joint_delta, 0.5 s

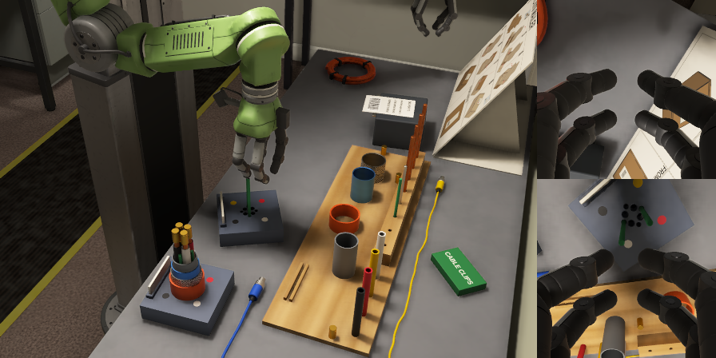R joints -11 -44 53 98 50 -136 -33, 326 -152 952, 0 -1 -100, -8 100 -1, 18, tips 18 -17 146, 18 17 146, -18 16 146, -18 -16 146. L joints 54 38 -27 100 124 143 -75, 354 575 957, 0 -1 -100, 82 58 0, 15, tips 18 16 147, 18 -15 147, -18 -15 147, -18 15 147. Torso joints 845. Base. Camera 841 -904 1626, -44 66 -61, 83 55 0

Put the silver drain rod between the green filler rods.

R423665547316543444692501t500500500i500500500m500500500r500500500 L500499500499502497502501t500501499i500500500m500500500r500500500 B500500500
